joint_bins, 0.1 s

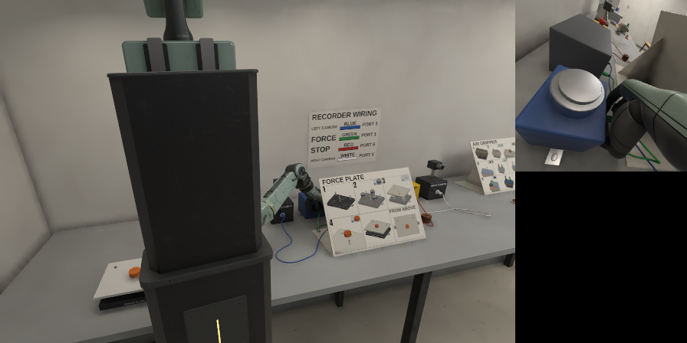R joints 57 21 90 -23 -84 53, 374 -554 855, 15 0 -99, -34 -94 -5, 0, tips 19 44 126, 26 69 131, 8 54 75, -14 51 67. Torso joints 647. Base. Camera -604 29 1480, 90 -27 -34, -30 -95 -3

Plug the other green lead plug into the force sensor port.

128 127 129 128 128 127 0 128 128 128 128 128 128 128 128 128 128 128 128 128 128 128 128
